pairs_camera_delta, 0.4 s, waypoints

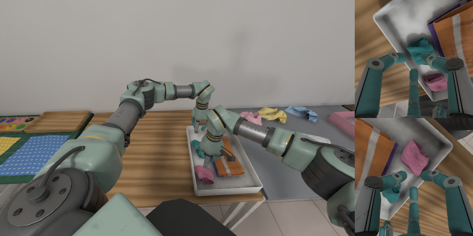R 134 187 592, -2 78 63, -99 5 -9, 30, tips 0 -23 147, 20 12 147, -20 11 147. L 118 60 747, -1 77 63, 100 -5 8, 30, tips 0 24 147, 20 -12 146, -20 -11 146. Base. Head 37 39. Camera 1440, 0 -77 -63

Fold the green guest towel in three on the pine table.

R: position x=-1 y=+0 z=+0 rotation rx=+0.0 ry=+0.1 rz=-0.1 grip=-1 thumb thumb_x=+0 thumb_y=+0 thumb_z=+0 index index_x=+0 index_y=+0 index_z=+1 middle middle_x=+0 middle_y=+0 middle_z=+0 | L: position x=-1 y=+0 z=+0 rotation rx=+0.0 ry=+0.1 rz=-0.1 thumb thumb_x=+0 thumb_y=+0 thumb_z=+0 index index_x=+0 index_y=+0 index_z=+0 middle middle_x=+0 middle_y=+0 middle_z=+0 | base forward=-70 left=+81 turn_left=+0.2 | head pan=-0.1 tilt=+0.0
